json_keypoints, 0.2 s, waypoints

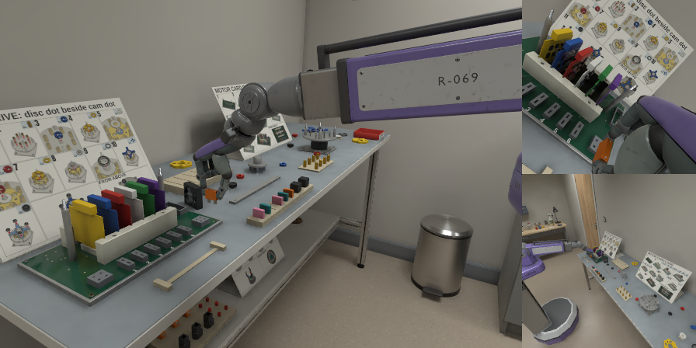R 667 -139 109, 0 -1 -100, 98 -20 0, 7, tips 15 27 122, 16 66 123, 7 33 70, -8 28 64, -17 31 57. Base. Camera 336 520 394, 30 -90 -32, -95 -32 2
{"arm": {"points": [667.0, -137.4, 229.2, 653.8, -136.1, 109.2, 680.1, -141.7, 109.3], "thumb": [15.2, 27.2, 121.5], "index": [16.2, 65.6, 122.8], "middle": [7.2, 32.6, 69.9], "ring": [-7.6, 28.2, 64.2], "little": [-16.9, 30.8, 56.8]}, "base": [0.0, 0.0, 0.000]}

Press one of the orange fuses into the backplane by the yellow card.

{"arm": {"points": [695.5, -82.4, 228.5, 685.9, -80.2, 108.5, 705.5, -84.2, 108.5], "thumb": [17.1, 45.0, 115.8], "index": [18.1, 48.1, 118.8], "middle": [7.1, 32.7, 69.8], "ring": [-7.7, 28.2, 62.7], "little": [-16.5, 30.9, 57.5]}, "base": [-0.1, 0.6, 0.000]}
